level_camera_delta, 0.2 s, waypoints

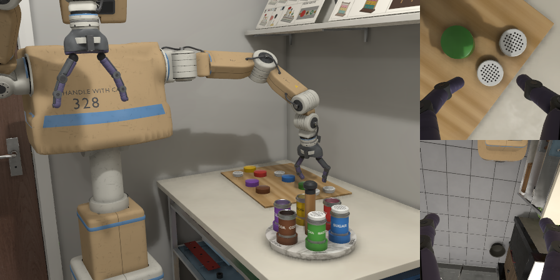R -264 99 962, 0 100 0, 88 0 48, 126, tips 0 -74 146, 0 74 147. L 362 491 1571, 16 95 25, 83 1 -56, 68, tips 0 43 146, 0 -42 147. Base. Camera 568, -1 21 98, 100 4 0

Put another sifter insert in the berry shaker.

R500500499 L504512506499499499500i500500500 B500500500
